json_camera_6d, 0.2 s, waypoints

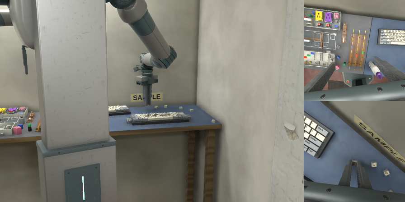R -27 13 2028, 0 97 24, 73 -16 66, 16. L -547 -150 1717, 0 97 23, 89 -10 44, 128. Base. Camera 1334, 0 -97 -24
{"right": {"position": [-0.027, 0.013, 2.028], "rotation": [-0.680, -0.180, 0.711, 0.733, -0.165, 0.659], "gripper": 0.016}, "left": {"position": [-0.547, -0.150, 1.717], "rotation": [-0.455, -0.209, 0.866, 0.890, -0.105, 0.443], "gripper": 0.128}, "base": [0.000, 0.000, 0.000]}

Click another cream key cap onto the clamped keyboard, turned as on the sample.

{"right": {"position": [0.003, 0.002, 1.943], "rotation": [-0.517, -0.204, 0.831, 0.856, -0.125, 0.502], "gripper": 0.010}, "left": {"position": [-0.547, -0.150, 1.716], "rotation": [-0.455, -0.210, 0.865, 0.890, -0.106, 0.443], "gripper": 0.128}, "base": [0.000, 0.000, 0.000]}
